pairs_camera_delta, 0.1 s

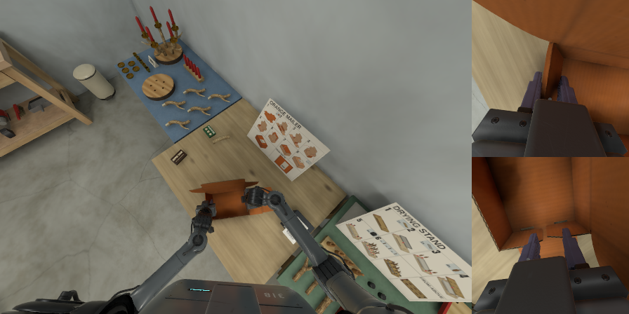R 61 229 857, -12 29 95, -14 -95 27, 39. L -154 258 883, -6 -11 99, 99 -12 4, 29. Base. Camera 966, 0 -36 -93

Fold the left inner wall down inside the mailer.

R: position x=+0 y=+5 z=+4 rotation rx=-0.5 ry=+0.0 rz=+0.0 grip=+1 | L: position x=-5 y=+5 z=+12 rotation rx=-0.1 ry=+0.0 rz=+0.1 grip=-6 | base forward=+0 left=+0 turn_left=+0.0
